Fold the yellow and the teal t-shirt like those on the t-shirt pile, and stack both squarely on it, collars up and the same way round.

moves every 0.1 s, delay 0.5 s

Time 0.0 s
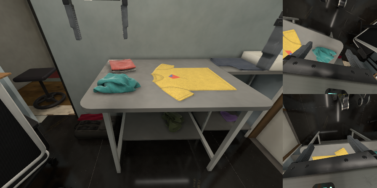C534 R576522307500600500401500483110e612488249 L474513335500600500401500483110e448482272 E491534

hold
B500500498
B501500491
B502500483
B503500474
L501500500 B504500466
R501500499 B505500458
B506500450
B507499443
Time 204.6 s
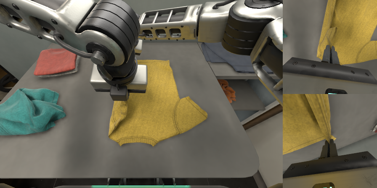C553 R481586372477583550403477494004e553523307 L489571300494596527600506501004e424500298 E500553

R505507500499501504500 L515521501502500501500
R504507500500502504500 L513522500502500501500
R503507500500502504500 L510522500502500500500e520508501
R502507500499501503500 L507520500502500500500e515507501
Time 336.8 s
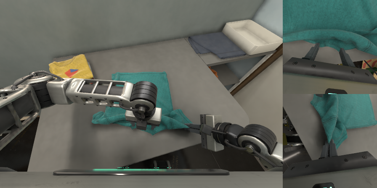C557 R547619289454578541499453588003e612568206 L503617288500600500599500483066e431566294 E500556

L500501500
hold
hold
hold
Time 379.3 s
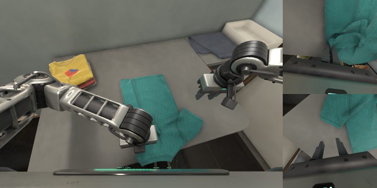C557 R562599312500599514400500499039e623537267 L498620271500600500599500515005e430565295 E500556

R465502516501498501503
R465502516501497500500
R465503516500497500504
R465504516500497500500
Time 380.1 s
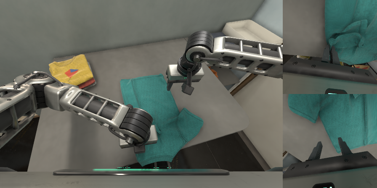C557 R533600325499599514400500492057e599544293 L498620271500600500599500515005e430565295 E500556

R465507513500497500504
R465509512500496500500
R466511511500495500500
R468517509499495500500
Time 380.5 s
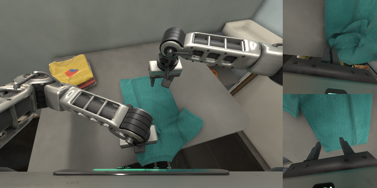C557 R518602332498599513401500488066e584546300 L498620271500600500599500515005e430565295 E500556

R472523508498496500500
R480526505499496500500
R488527502499497500500
R494524501
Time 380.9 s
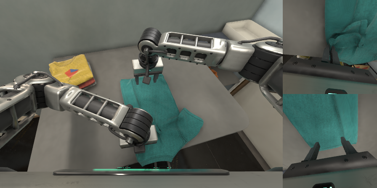C557 R502606337498599513402500482070e568548304 L498620271500600500599500515005e430565295 E500556

R497518501500499501500
R499509500
hold
hold
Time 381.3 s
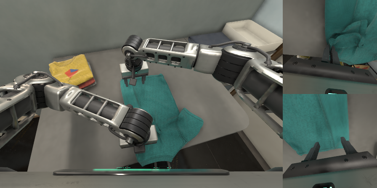C557 R492614340498599511403500477070e558551304 L498620271500600500599500515005e430565295 E500556

hold
R500501500
R500502500
R501502501
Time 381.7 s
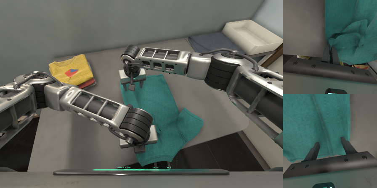C557 R490622340497599510403499475070e555554303 L498620271500600500599500515005e430565295 E500556

R502502503500501500500
R504502504500503499500
R506501506500503499500
R507501507500503499500
R507502508500504500500
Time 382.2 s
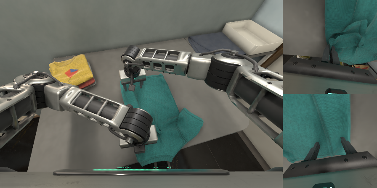C557 R490623340497599510403499475070e555554303 L498620271500600500599500515005e430565295 E500556

R507502509500504500500
R508501510501504499500
R508501510501505499500
R508502509500505499500
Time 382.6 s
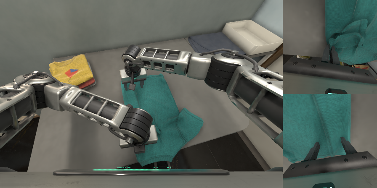C557 R491623342497599510403499477070e555554303 L498620271500600500599500515005e430565295 E500556

R508502509500504499500
R508501510501504499500
R508501510501505499500
R507502509501504499500
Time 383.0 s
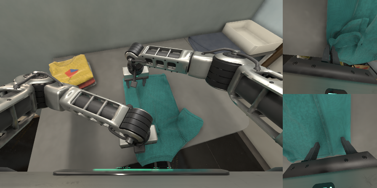C557 R494623345497599510402499482070e556554303 L498620272500600500599500515005e430565295 E500556

R506502507500503499500
R506501506500503499500
hold
hold
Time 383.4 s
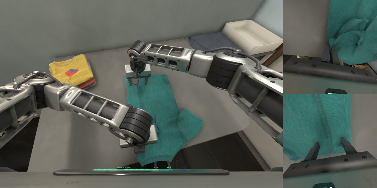C557 R497623349499599510401500489070e556553303 L498620272500600501599500515005e430565295 E500556

R502501502
hold
R501502501501501500500
R501502501
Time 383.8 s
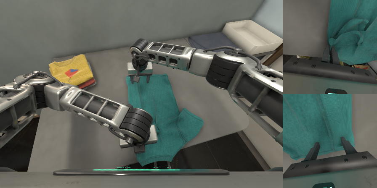C557 R499623351499600510400500493070e556553303 L498620272500600500599500515005e430565295 E500556

hold
L501501500499500500523
L504500500
L507499501500500500505
L507496503500501500500
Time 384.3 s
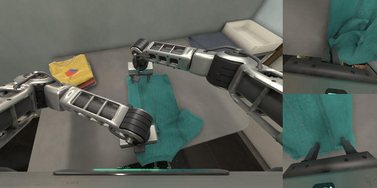C557 R499623351499599511400500494070e556553303 L498620272500600500599500515005e430565295 E500556

L505492504500502500500
L498488506500503500500
L491486506500504500504
L486486506500504500500
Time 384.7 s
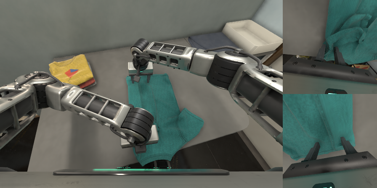C557 R499623351499599511400500494070e556553303 L500620272500600500599500515030e432565295 E500556

L485486506500503500500
L485486506500502500500
L485487506500502500503
L485487506500502500500
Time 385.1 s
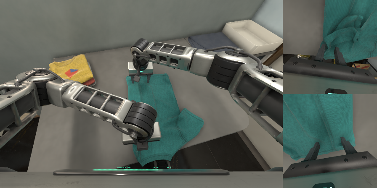C557 R499623351499599511400500494070e556553303 L499615274500600500599500510034e431562297 E500556

L485487506500502500500
L485487505500502500500
L485488505500502501500
L485489505
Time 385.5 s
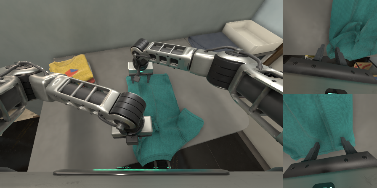C557 R499623351499599511400500494070e556553303 L493609276500600500600500506037e423558297 E500556

L487490505499501500503
L489492504
L492494503500501500500
L496496502
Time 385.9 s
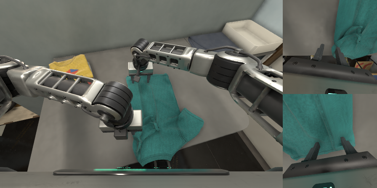C557 R499623351499599511400500494070e557553303 L486603278500600500600500503037e416553296 E500556

hold
hold
hold
R501501501
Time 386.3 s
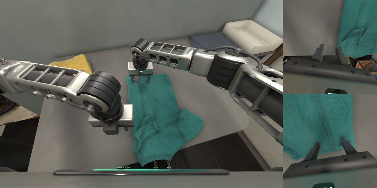C557 R499623351499599511400500494070e557553303 L481599280500600499600500502040e410550294 E500556

R502502503500501499500
R502502505500502499500
R502502507500502499500
R502502509499502499500
R503502511500503499500
R504502511500504499500
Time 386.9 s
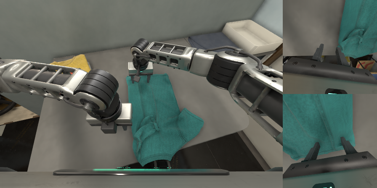C557 R499623352499599511400500494070e556553303 L481599280500600500600500502040e410549294 E500556

R504501511500503499500
R504501511500503499500
R503501510500503499500
R502501508500503500500
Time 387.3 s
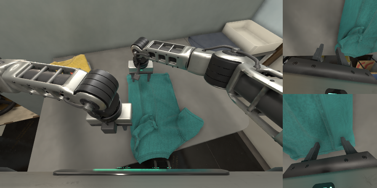C557 R500623355500600510400500497070e553552304 L481599280500600500600500502040e410549295 E500556

R502501507
R501501505
R501501503500501499500
hold
